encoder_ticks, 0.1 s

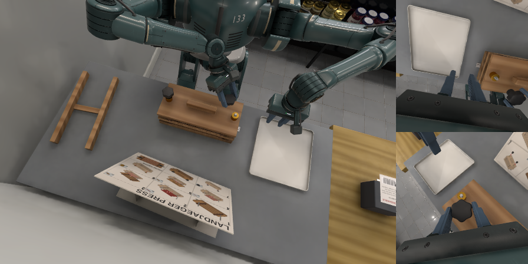R joints 117 13 -101 126 -103 54 67, 324 93 176, 32 46 -83, 82 -57 0, 45. L joints 134 58 -121 116 -67 87 44, 387 258 201, 0 0 -100, -12 -99 0, 30. Torso joints 375. Base. Camera 729 18 835, -36 -2 -93, -20 98 6
3382,2200,901,3485,873,2663,2815,45,3572,2706,666,3370,1285,3038,2553,30,375,0,0,2048

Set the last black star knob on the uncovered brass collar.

3364,2165,896,3430,872,2658,2795,35,3572,2705,666,3371,1285,3038,2553,30,375,0,0,2048
